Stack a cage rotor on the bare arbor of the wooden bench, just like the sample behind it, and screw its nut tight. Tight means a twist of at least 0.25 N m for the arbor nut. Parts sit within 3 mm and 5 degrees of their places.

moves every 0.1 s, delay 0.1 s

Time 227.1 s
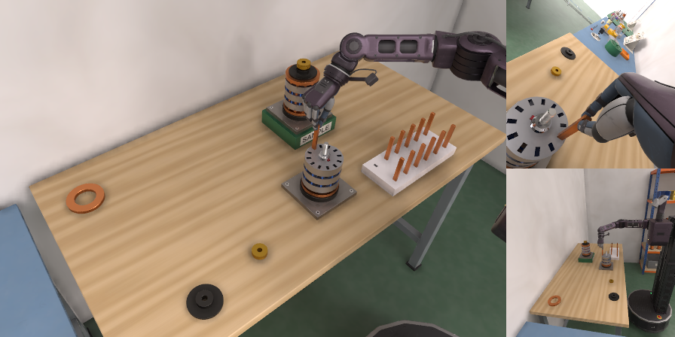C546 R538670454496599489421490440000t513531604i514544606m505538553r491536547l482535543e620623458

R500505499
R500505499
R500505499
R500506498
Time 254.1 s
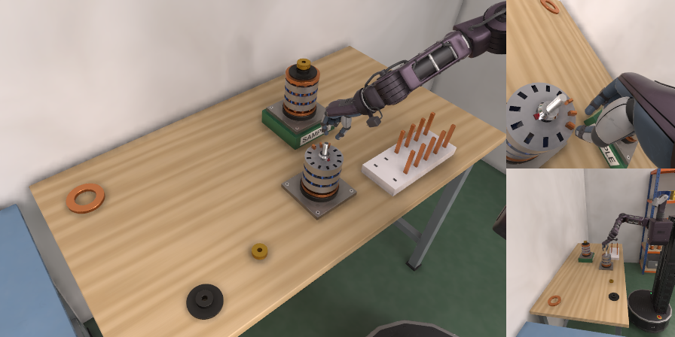C546 R549677455493600503409492542009t512524604i513555605m506536557r492533552l482533546e632609463

R548503500500473498500r500500502l501500503
R556511500500470497500e552495508
R557513499500469497500r500500502e552501506
R554513499500470497500l500500501e548503503
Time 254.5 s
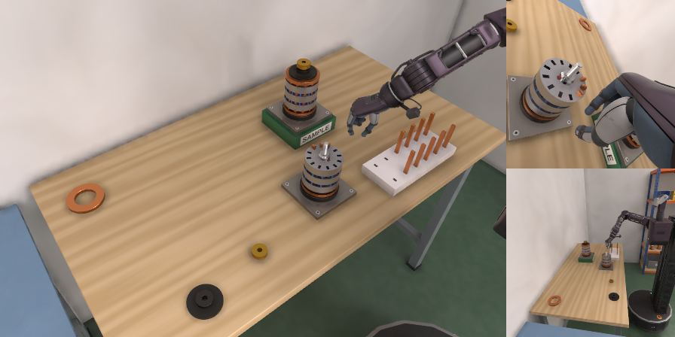C546 R568678456495600502400495508009t512524604i513555606m506537562r492533554l482533549e649604466

R549512500500472498500e547514502
R548512500500472497500e550528500
R552513499500470497500
R553515499499469497500
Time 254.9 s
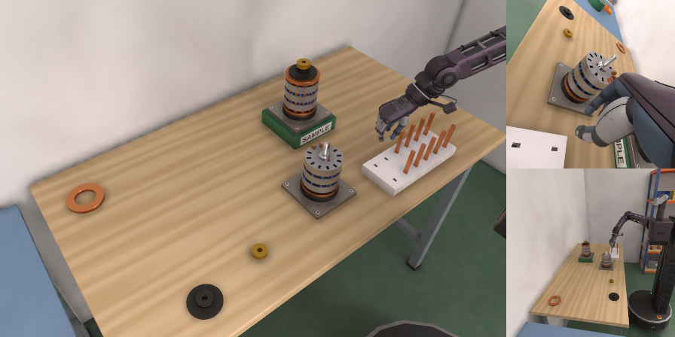C546 R587683457498600501405498470009t512524604i513555606m506537562r492533555l482533550e668609467

R548515499499472498500
R534518499500480498500
R519521498500489498500
R507521499
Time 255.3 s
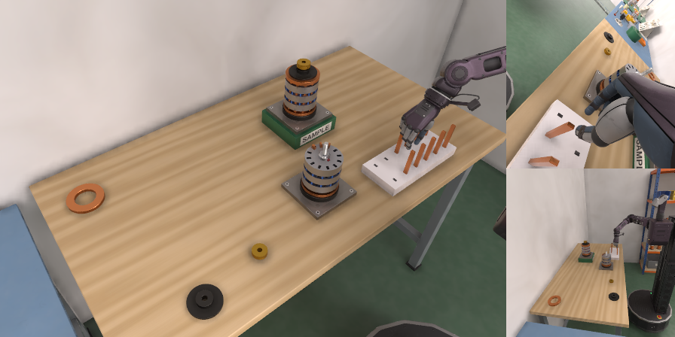C546 R604689457499600501419500441009t512524604i513555606m506537562r492533555l482533550e682620465

R501518499
R500511499
hold
hold
